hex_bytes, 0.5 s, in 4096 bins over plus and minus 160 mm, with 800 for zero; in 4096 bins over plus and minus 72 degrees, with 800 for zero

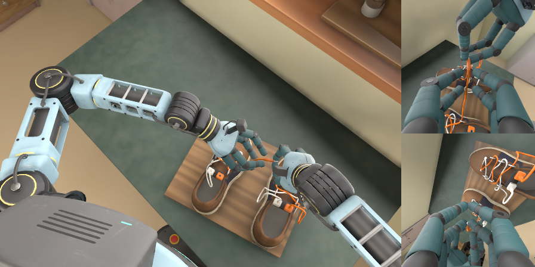R 153 732 221, -11 87 48, -18 46 -87, 0, tips 19 -7 131, 19 7 131, -19 8 131, -19 -9 131. L 89 747 238, 76 55 -34, -30 -17 -94, 14, tips 19 15 131, 19 -15 131, -19 -15 131, -19 15 131. Base. Camera 1025, -6 92 38, 100 6 0

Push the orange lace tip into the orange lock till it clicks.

800800800800800800FFF800800800800800800800800800800800800800800800800800800FFF8007B48018008458008008458008007AD801800800800
